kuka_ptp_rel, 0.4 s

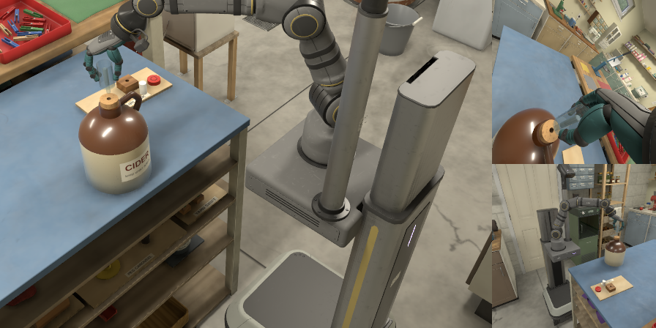R joints -60 17 -20 75 5 51 1, 434 370 299, 0 -1 -100, 77 64 0, 26, tips 13 18 105, 18 58 105, 3 56 105. Torso joints 552. Base. Camera -471 1034 1099, 43 -57 -70, -77 -64 5

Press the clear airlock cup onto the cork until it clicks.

PTP_REL {A1 0.12, A2 0.19, A3 0.08, A4 0.26, A5 0.09, A6 -0.45, A7 -0.09}
GRIP(11.8)
SET_thumb({thumb_x -1.0, thumb_y 0.0, thumb_z -0.6})
SET_middle({middle_x 0.5, middle_y 1.5, middle_z 0.1})
